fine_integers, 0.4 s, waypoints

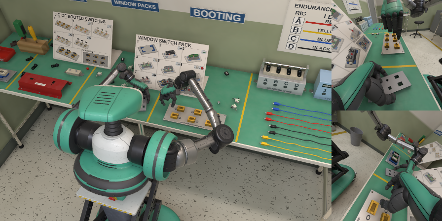R 483 -76 100, -10 -3 -99, -1 100 -3, 17, tips 15 24 125, 15 69 126, 7 44 74, -10 40 66, -21 39 60. L 532 103 15, -47 -17 -86, -34 94 0, 36, tips 16 -11 124, 15 -79 125, 6 -43 74, -10 -40 66, -22 -39 60. Base. Camera -560 -522 1338, 61 27 -75, 34 -94 -6
48308,-7643,9996,52,-30417,531,1716,1473,2425,12452,1501,6923,12587,658,4361,7442,-988,4012,6635,-2150,3878,5987,53168,10286,1466,4455,-25798,1250,3583,1555,-1061,12438,1456,-7938,12541,619,-4349,7416,-965,-4014,6582,-2167,-3895,5970,0,0,0

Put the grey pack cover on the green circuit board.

48315,-7643,9983,52,-30414,531,1712,1455,2426,12485,1488,6958,12590,654,4357,7448,-988,4012,6643,-2130,3880,5997,53194,10563,3665,4572,-25773,1274,1817,1615,-2256,12345,1661,-6608,12352,620,-4349,7116,-965,-4014,6382,-2067,-3895,5770,2,2,0
